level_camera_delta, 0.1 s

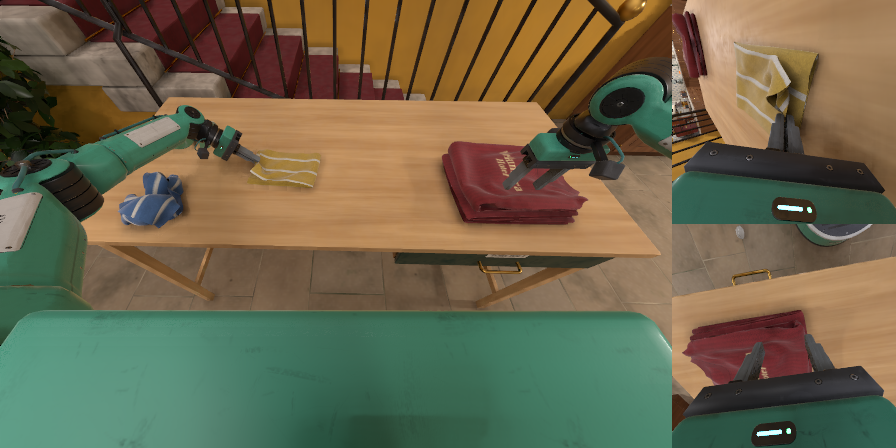R 427 379 350, 0 100 8, -100 0 1, 60. L -279 536 605, 75 66 -2, -65 75 12, 3. Base. Head 0 57. Camera 1383, 0 84 54, 100 0 0

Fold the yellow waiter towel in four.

R504506490502494499497 L501499500500500500507 E500500
